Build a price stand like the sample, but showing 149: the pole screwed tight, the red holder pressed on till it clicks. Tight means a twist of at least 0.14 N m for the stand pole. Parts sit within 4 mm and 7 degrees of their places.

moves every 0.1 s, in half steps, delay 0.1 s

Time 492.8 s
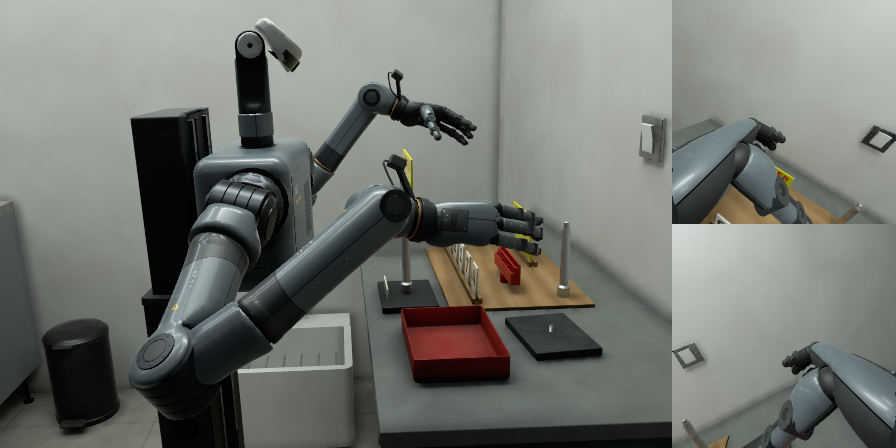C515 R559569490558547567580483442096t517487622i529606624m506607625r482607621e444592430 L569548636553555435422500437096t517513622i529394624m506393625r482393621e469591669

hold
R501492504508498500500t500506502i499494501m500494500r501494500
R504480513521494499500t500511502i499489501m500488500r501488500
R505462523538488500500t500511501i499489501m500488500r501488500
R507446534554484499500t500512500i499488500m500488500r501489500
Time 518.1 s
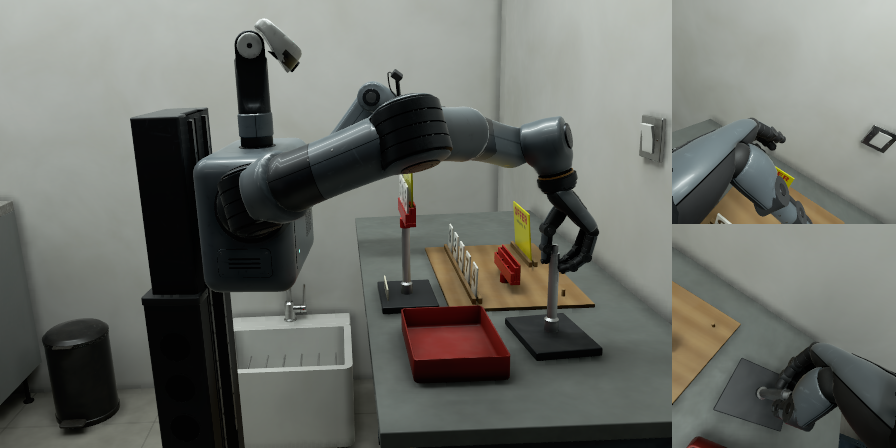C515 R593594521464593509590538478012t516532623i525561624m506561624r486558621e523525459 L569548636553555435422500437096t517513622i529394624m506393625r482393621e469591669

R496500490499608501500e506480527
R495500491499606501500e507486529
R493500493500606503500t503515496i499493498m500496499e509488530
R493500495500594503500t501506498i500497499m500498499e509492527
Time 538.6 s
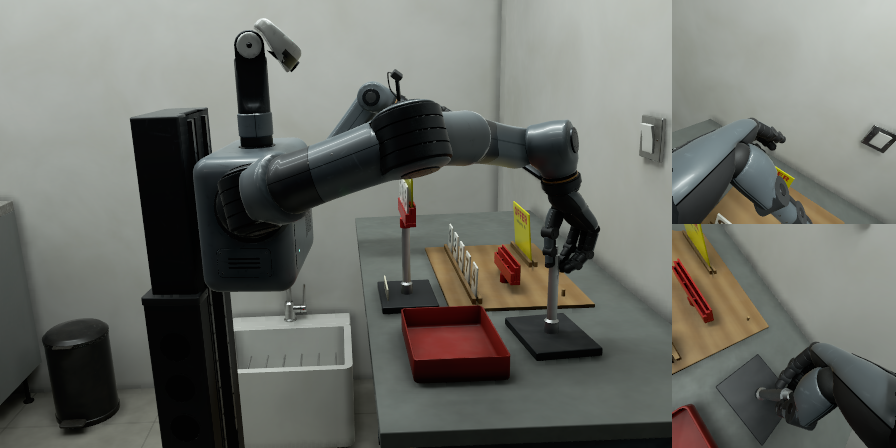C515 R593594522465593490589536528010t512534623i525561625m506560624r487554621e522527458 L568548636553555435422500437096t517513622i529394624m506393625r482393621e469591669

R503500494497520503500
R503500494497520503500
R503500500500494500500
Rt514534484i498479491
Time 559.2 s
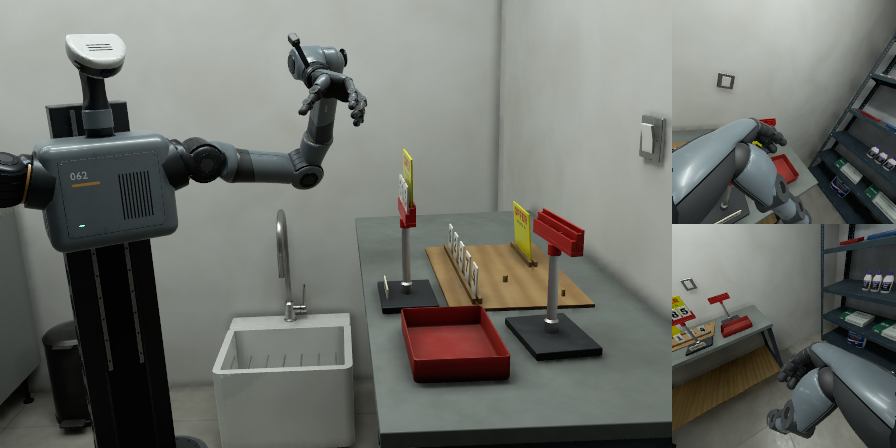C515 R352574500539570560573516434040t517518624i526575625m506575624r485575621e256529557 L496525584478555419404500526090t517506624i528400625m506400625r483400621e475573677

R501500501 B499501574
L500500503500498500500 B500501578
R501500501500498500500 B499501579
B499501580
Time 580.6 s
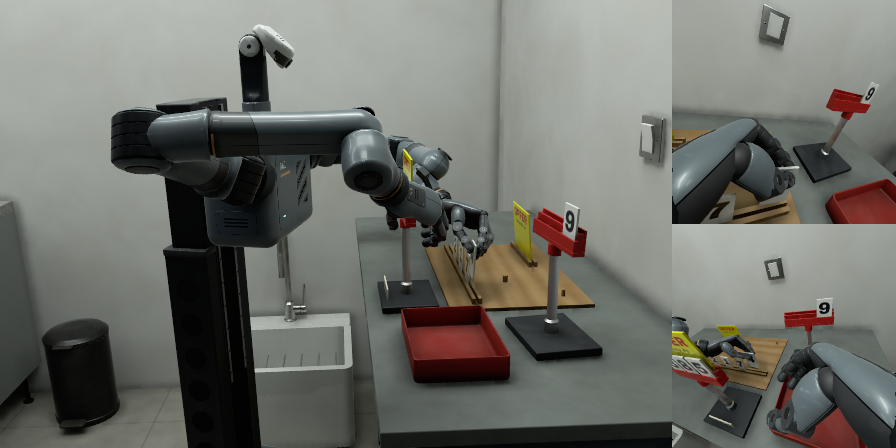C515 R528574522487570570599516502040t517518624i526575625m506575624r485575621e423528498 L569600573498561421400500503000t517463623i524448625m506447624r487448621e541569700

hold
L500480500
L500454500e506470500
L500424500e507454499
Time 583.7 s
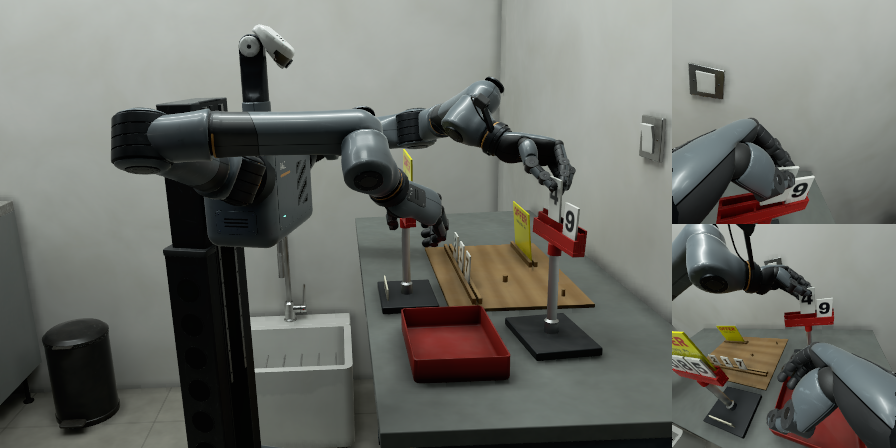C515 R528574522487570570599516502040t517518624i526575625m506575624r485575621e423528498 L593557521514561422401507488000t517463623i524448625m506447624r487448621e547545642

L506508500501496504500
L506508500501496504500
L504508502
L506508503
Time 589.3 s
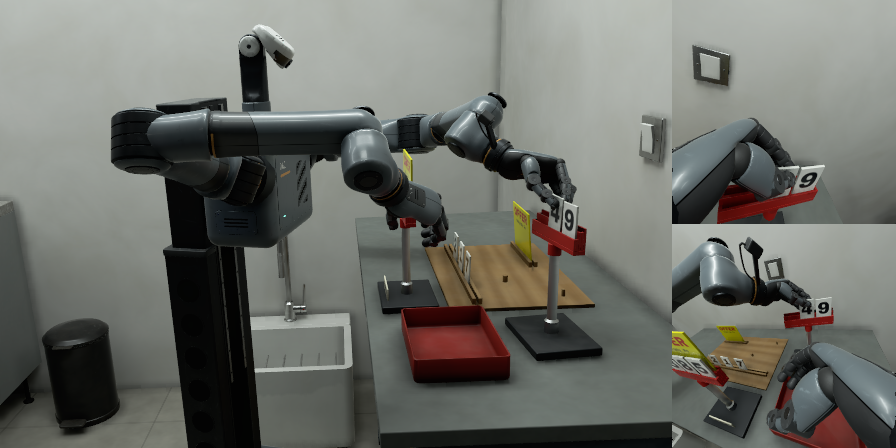C515 R528574522487570570599516502040t517518624i526575625m506575624r485575621e423528498 L594565522514561422401504485000t517463623i524448625m506447623r487449621e548549643

Lt500501500i500499500m500499500r500499500
Lt500501500m500499500r500498500
Lt500501500i500498500m500498500r500497500
Lt500502500i500498500m500497500r500497500
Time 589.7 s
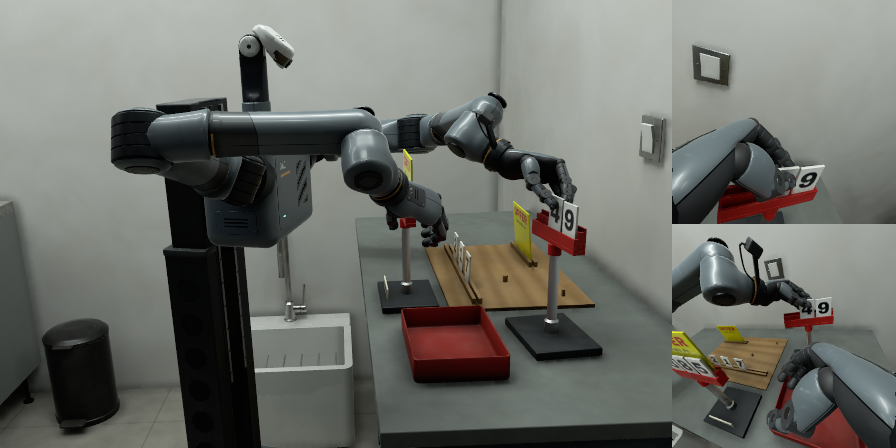C515 R528574522487570570599516502040t517518624i526575625m506575624r485575621e423528498 L594565522514561422401504485002t517465624i524446625m506446623r487448621e548549643

Lt500505499i501493499m500494500r499491501
Lt500505500i501492500m500493501r499490500
Lt500503500i501493500r499490500
Li500497500r499489501
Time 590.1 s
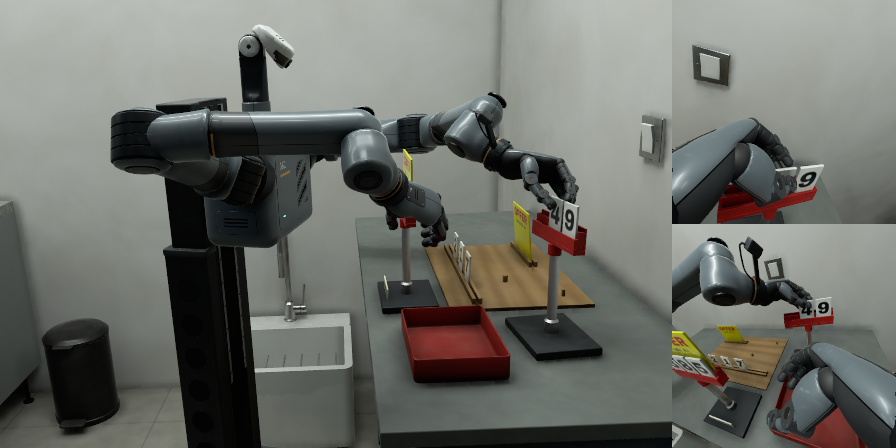C515 R528574522487570570599516502040t517518624i526575625m506575624r485575621e423528498 L594565522514561422401504485013t517469623i525439625m506440624r486442620e548549643

L503500503t500501500i500497499m500496500r499489501
L498494515501500501500t500505500i501495500m500493500r499490501
L493486534r500497500
L489480562499502501500r500501500
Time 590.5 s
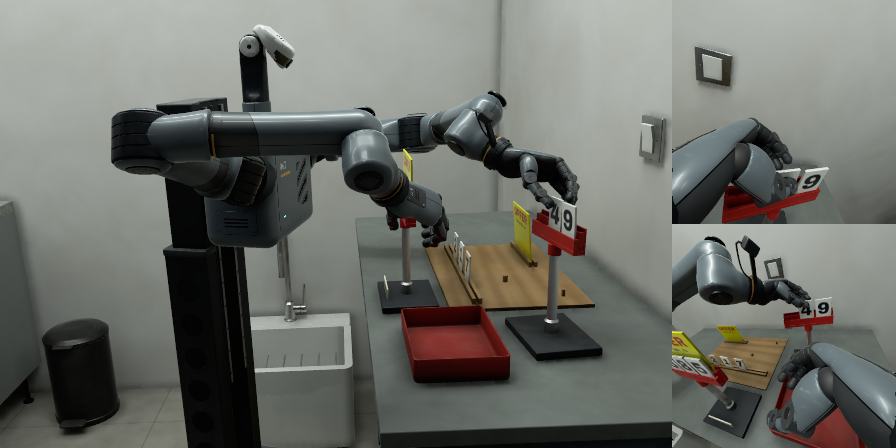C515 R528574521487570570599516502040t517518624i526575625m506575624r485575621e423528498 L594565524514561422401503485021t517472623i525434624m506434624r485429621e548549644

L485482587
L483504603501504501500i500499500
L479528610503506503500r500501500
L476542609503506503500
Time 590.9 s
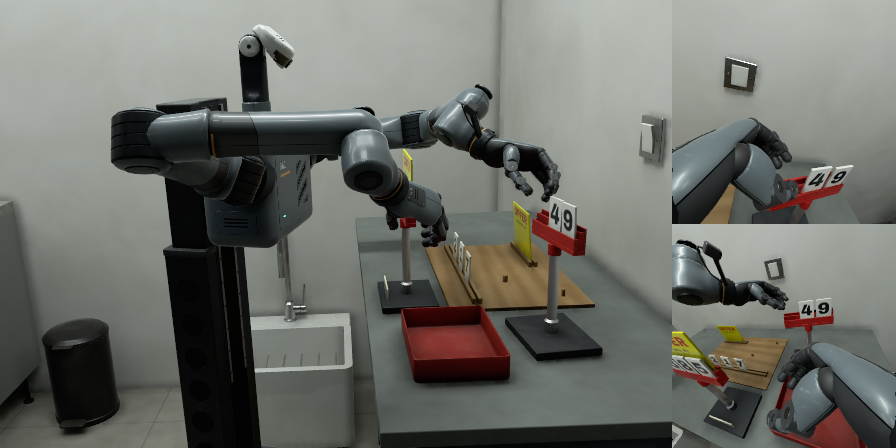C515 R528574522487570570599516502040t517518624i526575625m506575624r485575621e423528498 L590564544512561422401503487026t517475623i525432625m506432624r485431621e551549662

L477544608503506503500
L477542608503506503500
L476542609504506502500
L477540608504506502500
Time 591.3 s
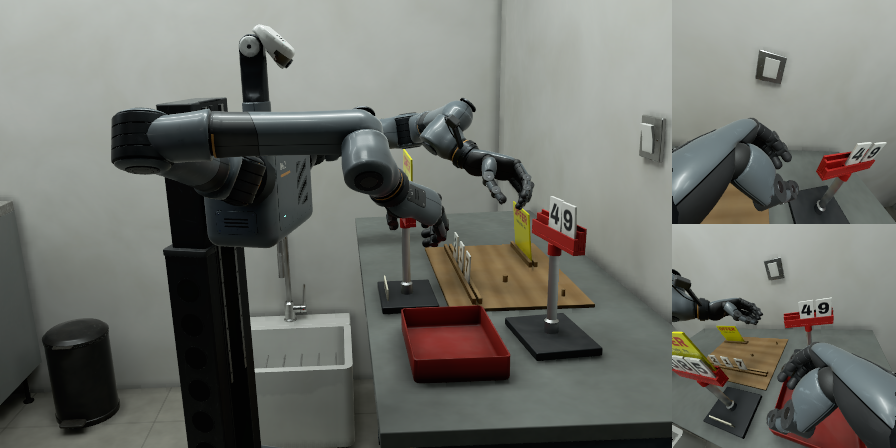C515 R528574522487570570599516502040t517518624i526575625m506575624r485575621e423528498 L585573568508563422400502491026t517475623i525432625m506432624r486432621e548552688

L477542608503506503500
L477542608503506503500
L477540608503506503500
L477542611501508501500
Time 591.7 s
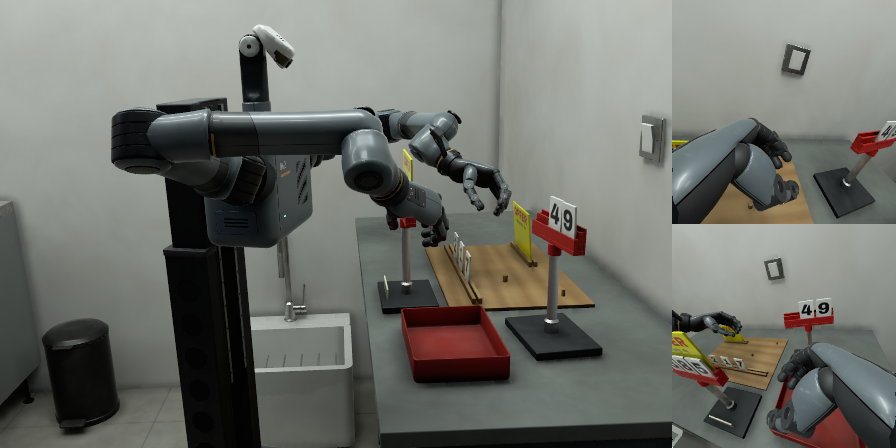C515 R528574522487570570599516502040t517518624i526575625m506575624r485575621e423528498 L579582592504565424400501495026t517475623i525432625m506432624r486432621e535551711

L476542609501506501500
L477542608503506503500
L477542605503506503500
L481542594501506501500
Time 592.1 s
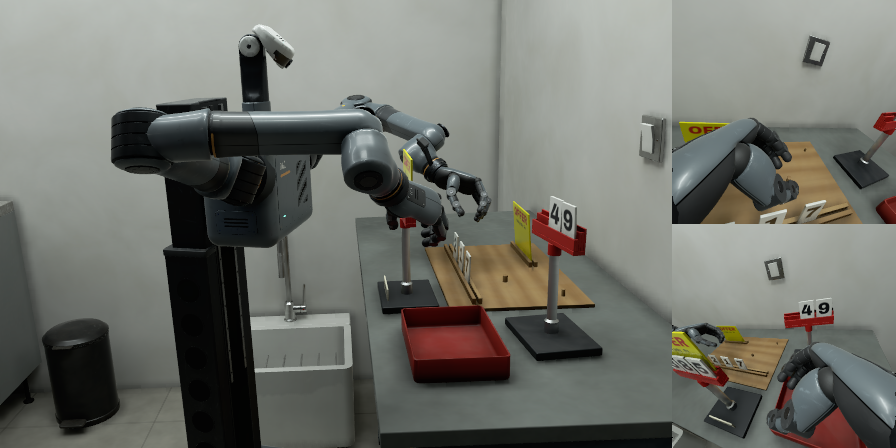C515 R528574522487570570599516502040t517518624i526575625m506575624r485575621e423528498 L574592616500566425400500500026t517475623i525432625m506432624r486432621e514541727

L483540573501506501500
L489540535
L494538500
L499524487
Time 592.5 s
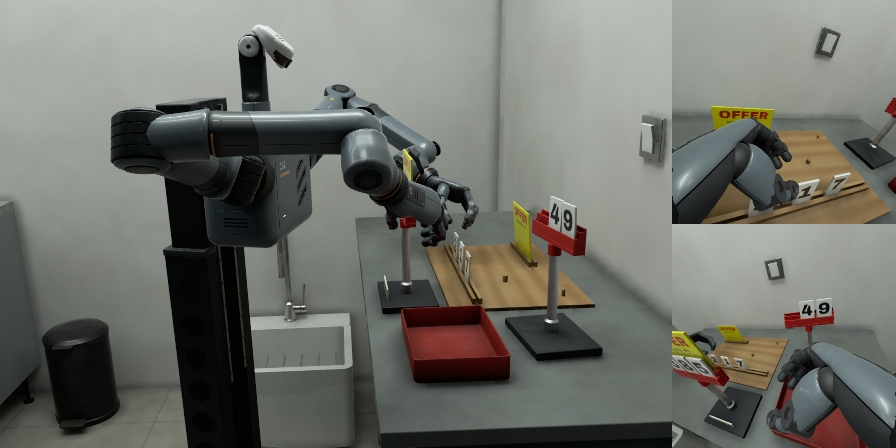C515 R528574522487570570599516502040t517518624i526575625m506575624r485575621e423528498 L570600628498566425400499502026t517475623i525432625m506432624r486432621e501534731

L500510492
L499502496
hold
L500500500
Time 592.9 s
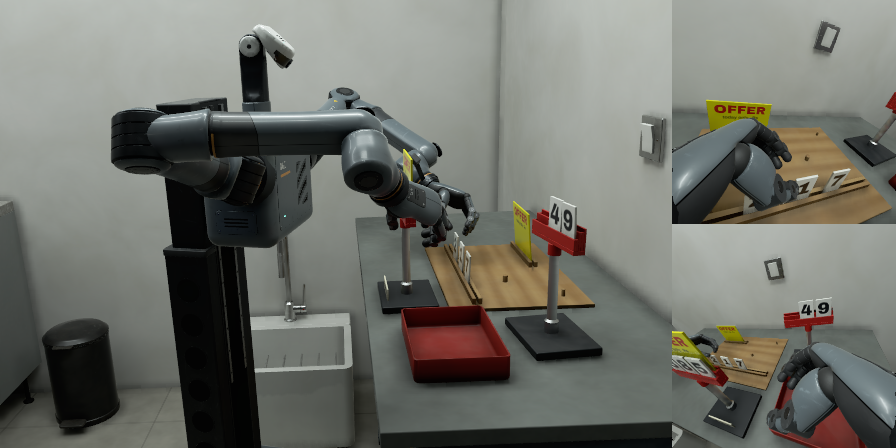C515 R528574522487570570599516502040t517518624i526575625m506575624r485575621e422528498 L570603626497566425400499503026t517475623i525432625m506432624r486432621e504536731

hold
hold
hold
L498510483501500499500
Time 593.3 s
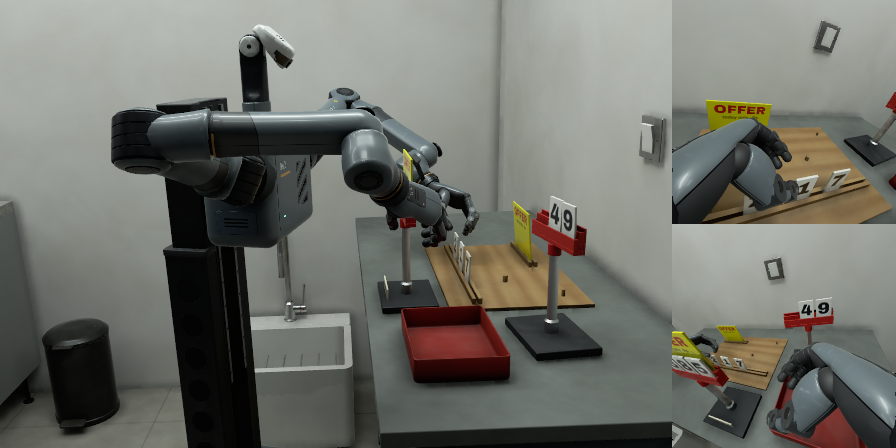C515 R528574522487570570599516502040t517518624i526575625m506575624r485575621e422528498 L570603626497566425400499503026t517475623i525432625m506432624r486432621e504536731

L497522467t500497500i500503500m500502500r500503500
L499530457501500499500t500495500i500505500m500504500r500504500
L500532456m500504500
L500528462500498497500t500496499i500503499m500501500r500502500
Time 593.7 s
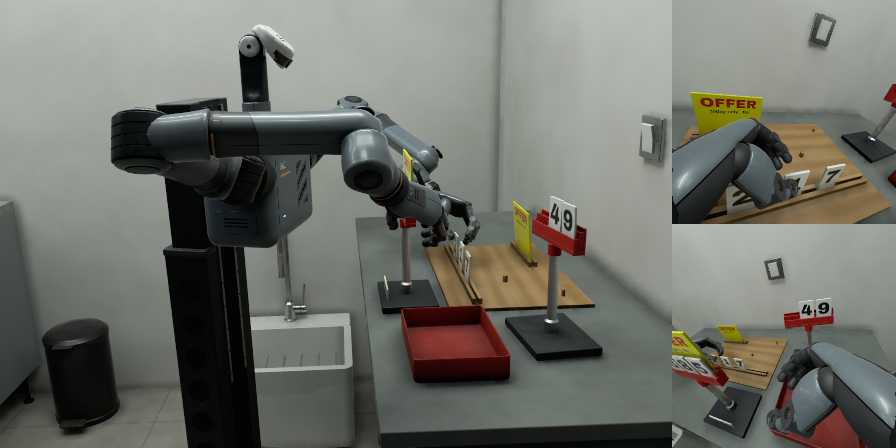C515 R528574522487570570599516502040t517518624i526575625m506575624r485575621e423528498 L570608619497567426400499503020t517472624i525435625m506434624r486435621e510542730

L500522473t500499500i500503500m500501500r500502500
L496514484t500497500i500505500m500504500r500505500
L499506493i500504500
L499504496t500496500i500505500m500505500r500505500
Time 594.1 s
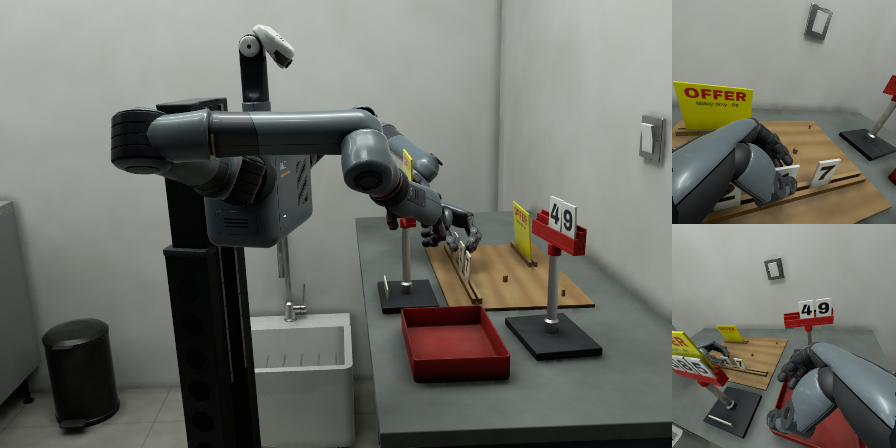C515 R528574522487570570599516502040t517518624i526575625m506575624r485575621e422528498 L570612614499567426400501502014t517469623i525439625m506437624r486438621e516551728

Lt500496500i500505500m500505500r500505500
Lt500496500r500505500
Lt500496500i499505500m500505500r500505500
L500498500t500496500i500505500m500505500r500505500
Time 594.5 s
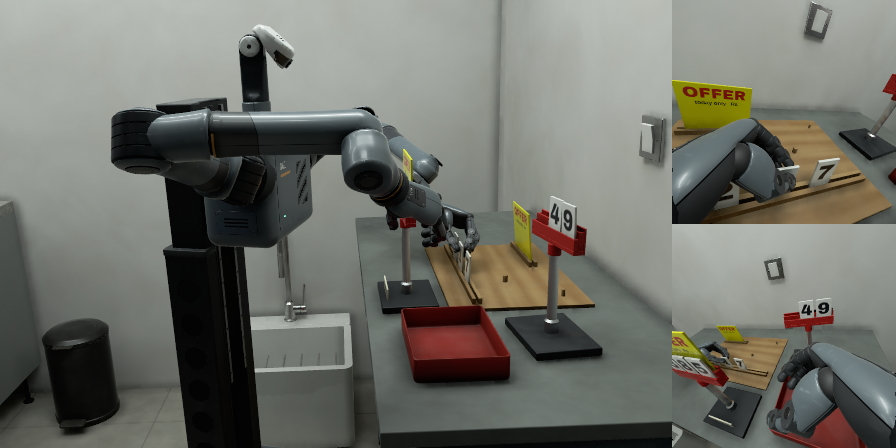C515 R528574522487570570599516502040t517518624i526575625m506575624r485575621e423528498 L570613613499567426400501502004t517464623i524445625m506443624r487444621e517551727

L500494500t500501500i500503500m500505500
L500490500t500497499i500503499m500500499r500505500
L500486500t501489497i500506498m500500499r500502499
L500480500t502481493i499508496m500502498r500503499
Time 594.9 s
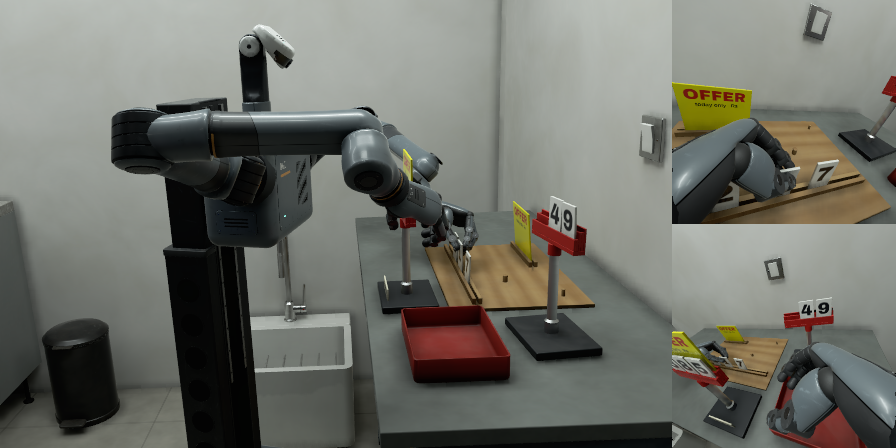C515 R528574522487570570599516502040t517518624i526575625m506575624r485575621e423528498 L570611613499567426400501502002t517465624i524447625m506446624r487448622e517551727

L500472500t503480493i499510496m500504499r500504498
L500464500i499511495m500504498r500504498
L500462500i499513495
L499468501
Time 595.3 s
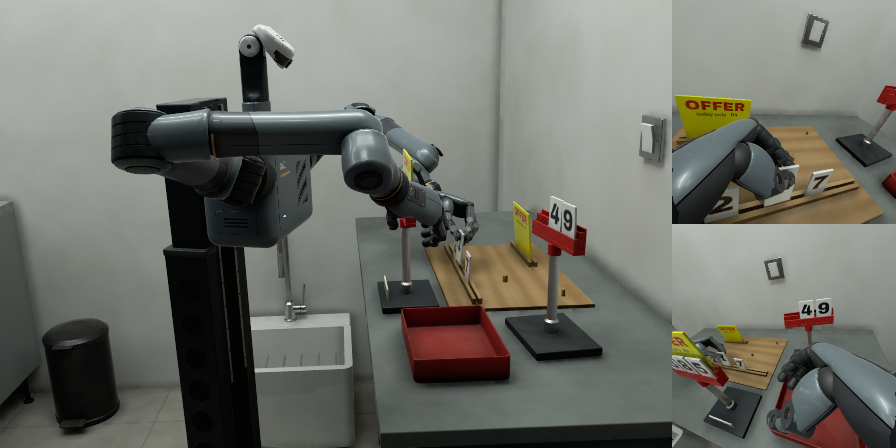C515 R528574522487570570599516502040t517518624i526575625m506575624r485575621e423528498 L570605613499567426400501502000t517462623i524446625m506447624r487449621e515547728

L500474500m500503499r500502499
L500486500
hold
hold
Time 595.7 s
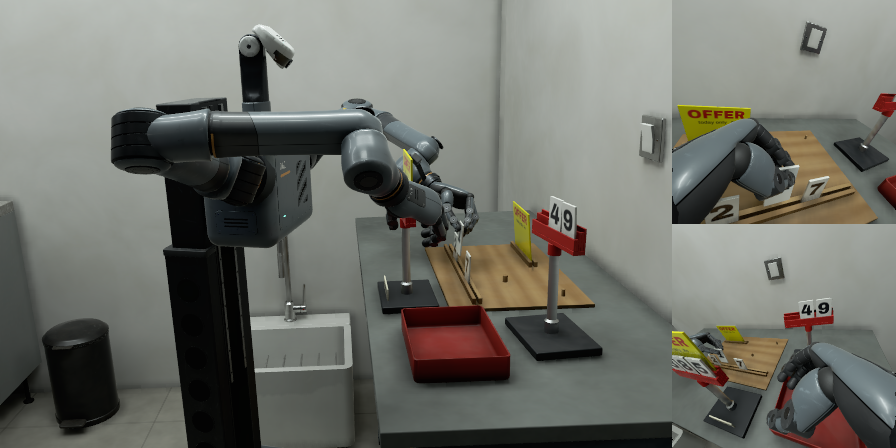C515 R528574522487570570599516502040t517518624i526575625m506575624r485575621e423528498 L570600613499567426400501502000t517462623i524447625m506447624r487448621e514544728

L500482500
L502458496
L502434482
L503418465e518484484
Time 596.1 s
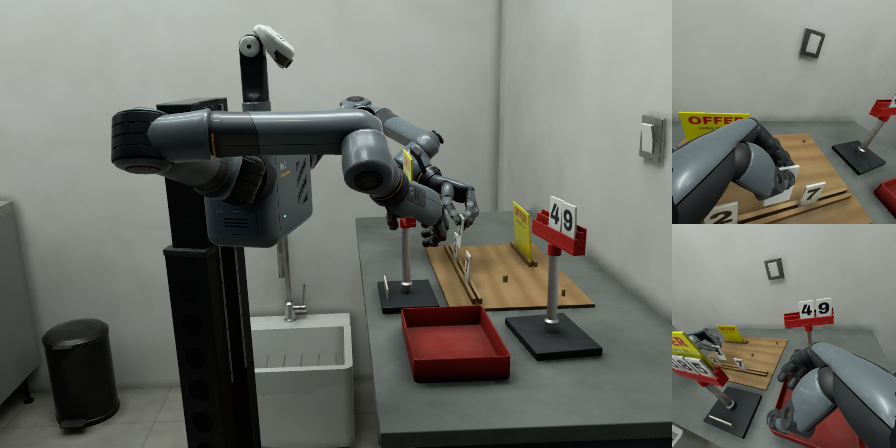C515 R528574522487570570599516502040t517518624i526575625m506575624r485575621e423528498 L570594612499567426400501502000t517462623i524447625m506447624r487448621e513542728

L504424436500498500500e551508470
L508436411501496499500e584530444
L510448398501496499500e597534422
L511454394500496497500e592526408
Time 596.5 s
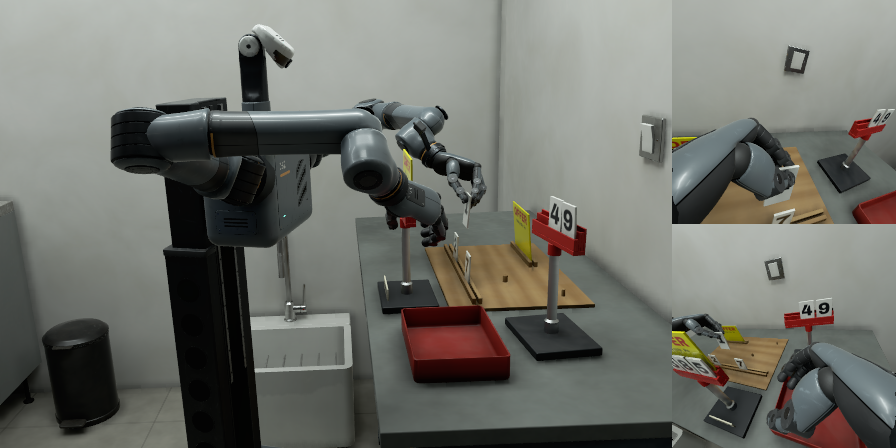C515 R528574522487570570599516502040t517518624i526575625m506575624r485575621e423528498 L571578597501568426400501500000t517462623i524447625m506447624r487448621e524544721

L509454391500494497500e583518399
L506454394500494497500e570504392
L509454394499494496500
L511454394499494496500
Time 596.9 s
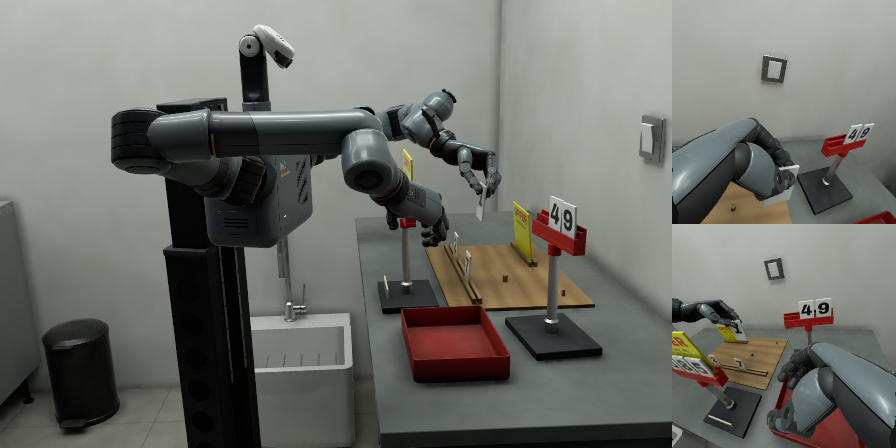C515 R528574522487570570599516502040t517518624i526575625m506575624r485575621e422528498 L574568573504568427400502496000t517462623i524447625m506447624r487448621e543548699

L520454397500496497500
L532452399500496497500
L544454406500494497500
L552456412
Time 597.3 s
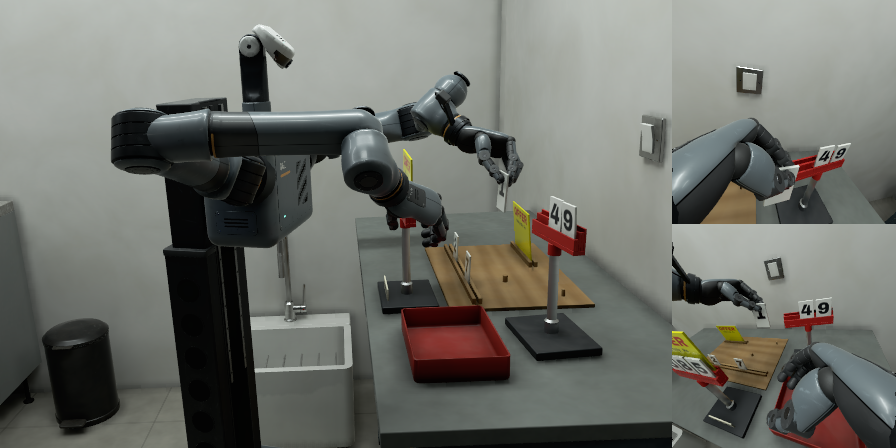C515 R528574522487570570599516502040t517518624i526575625m506575624r485575621e422528498 L580558551508568427400504493000t517462623i524447625m506447624r487448621e550544674

L553466424499496496500
L551478437
L537502460
L521524481499498499500
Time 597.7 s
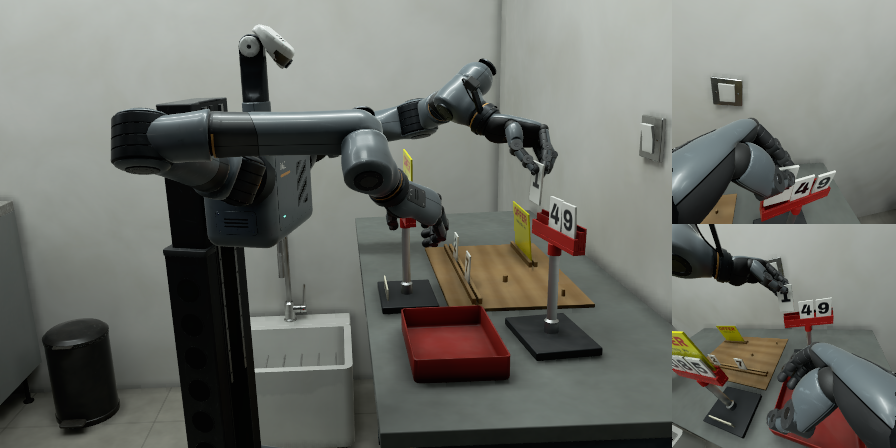C515 R528574522487570570599516502040t517518624i526575625m506575624r485575621e422528498 L590552535510568428401505491000t517462623i524447625m506447624r487448621e550541655

L512524495
L504510502
hold
hold
